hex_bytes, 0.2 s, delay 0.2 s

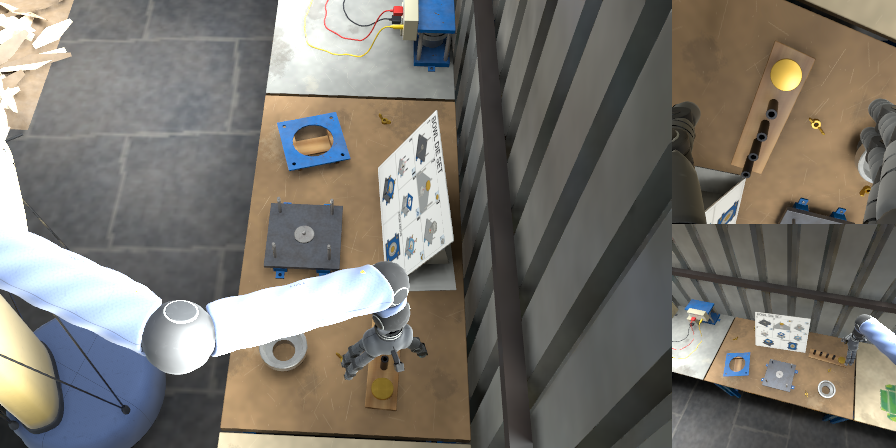R 105 1627 657, 0 100 1, -97 0 -22, 152, tips 0 -92 177, 15 90 178, -15 90 178. Base. Camera 1811, -1 84 54, 100 1 0

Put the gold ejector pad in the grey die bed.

800800800800800800000800800800800800800800800800800800800
